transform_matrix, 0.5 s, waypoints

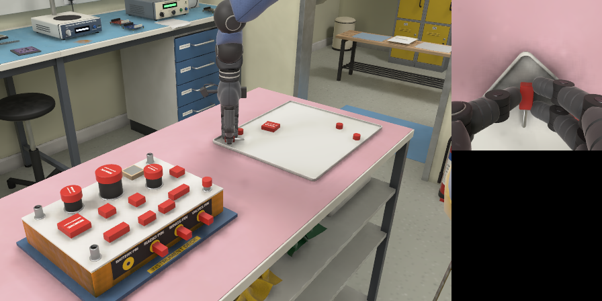R 851 -379 26, -1 0 -100, 59 -81 0, 10, tips 0 -17 176, 15 15 177, -15 15 177. Base. Camera 108 608 616, 54 -70 -46, -79 -61 0
matrix: 0.808 0.590 -0.009 0.851 0.590 -0.808 -0.001 -0.379 -0.007 -0.005 -1.000 0.026; gripper: 0.010; thumb: 0.000 -0.017 0.176; index: 0.015 0.015 0.177; middle: -0.015 0.015 0.177
base: 0.000 0.000 0.000

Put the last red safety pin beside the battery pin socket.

matrix: 0.939 0.345 -0.005 0.832 0.345 -0.939 -0.003 -0.337 -0.006 0.001 -1.000 0.073; gripper: 0.000; thumb: 0.000 0.005 0.165; index: 0.015 -0.002 0.170; middle: -0.015 -0.002 0.170
